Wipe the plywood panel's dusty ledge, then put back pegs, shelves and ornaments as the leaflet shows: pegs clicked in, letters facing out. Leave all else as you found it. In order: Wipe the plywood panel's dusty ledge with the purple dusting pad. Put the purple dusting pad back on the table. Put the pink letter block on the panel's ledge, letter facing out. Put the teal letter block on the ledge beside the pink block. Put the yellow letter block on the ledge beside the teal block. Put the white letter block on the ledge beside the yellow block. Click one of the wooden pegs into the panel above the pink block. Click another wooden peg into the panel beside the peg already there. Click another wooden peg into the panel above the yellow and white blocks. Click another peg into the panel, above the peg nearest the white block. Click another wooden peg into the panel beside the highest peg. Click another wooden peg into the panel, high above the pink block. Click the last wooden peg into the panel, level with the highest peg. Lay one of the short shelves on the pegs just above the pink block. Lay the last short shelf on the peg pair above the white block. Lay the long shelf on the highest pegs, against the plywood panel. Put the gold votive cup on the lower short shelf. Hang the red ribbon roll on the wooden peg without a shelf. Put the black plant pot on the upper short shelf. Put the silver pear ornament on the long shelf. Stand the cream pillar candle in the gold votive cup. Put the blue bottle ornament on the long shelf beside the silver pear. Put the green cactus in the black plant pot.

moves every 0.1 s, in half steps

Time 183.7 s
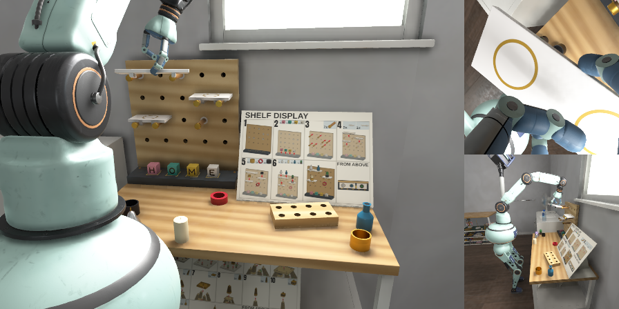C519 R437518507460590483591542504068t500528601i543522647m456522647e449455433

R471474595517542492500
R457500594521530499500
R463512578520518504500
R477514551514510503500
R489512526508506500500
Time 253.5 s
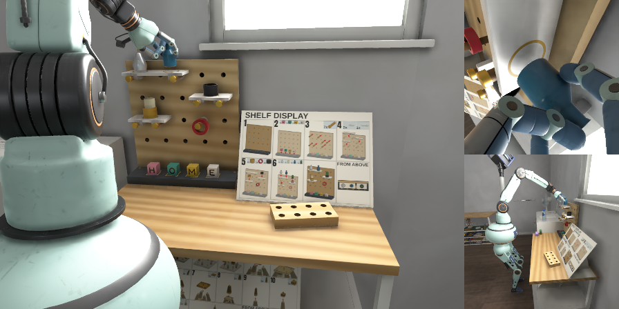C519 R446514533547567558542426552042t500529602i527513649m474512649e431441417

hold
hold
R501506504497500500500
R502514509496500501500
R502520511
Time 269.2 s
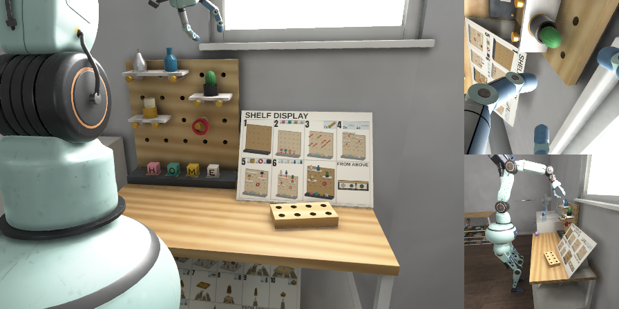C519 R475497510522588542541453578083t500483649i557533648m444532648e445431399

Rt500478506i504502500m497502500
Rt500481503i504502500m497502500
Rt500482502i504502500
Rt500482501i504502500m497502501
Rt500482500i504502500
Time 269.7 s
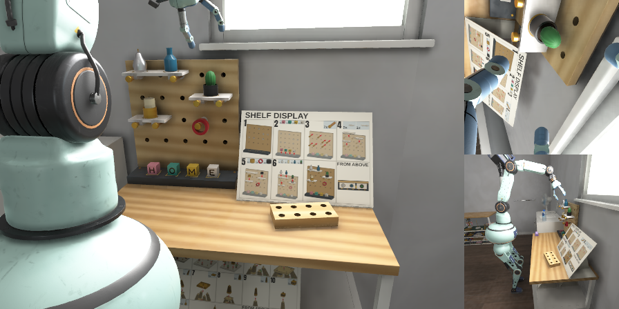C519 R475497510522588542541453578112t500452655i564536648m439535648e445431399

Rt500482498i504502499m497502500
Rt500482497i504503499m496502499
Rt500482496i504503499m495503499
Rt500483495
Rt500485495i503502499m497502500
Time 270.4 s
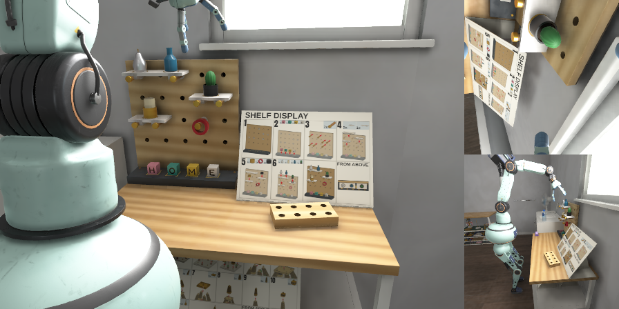C519 R475497510522588542541453578142t500417647i570541647m432539647e445431399

Rt500499499m496502499
Rt500501500
done
